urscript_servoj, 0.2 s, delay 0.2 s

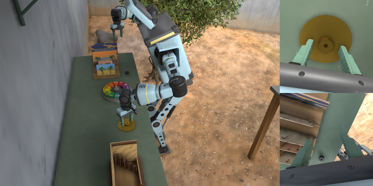R joints 121 76 -74 132 109 -107 119, 331 -337 237, 0 0 -100, -87 -49 1, 62. L joints 104 93 -96 109 -95 76 -45, 360 525 31, 1 0 -100, 89 46 1, 56. Torso joints 445. Base. Camera 437 1589 1071, -12 -79 -61, -99 16 -1
servoj([2.1133, 1.3337, -1.2846, 2.2983, 1.9017, -1.8730, 2.0834]) # right
rq_move(112) # right
servoj([1.8149, 1.6155, -1.6842, 1.9083, -1.6514, 1.3195, -0.7890]) # left
rq_move(126) # left
set_torso([0.445])
set_base([0.000, 0.000, 0.0000])

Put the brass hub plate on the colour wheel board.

servoj([1.7905, 1.6075, -1.6992, 1.9011, -1.6639, 1.2810, -0.7839]) # left
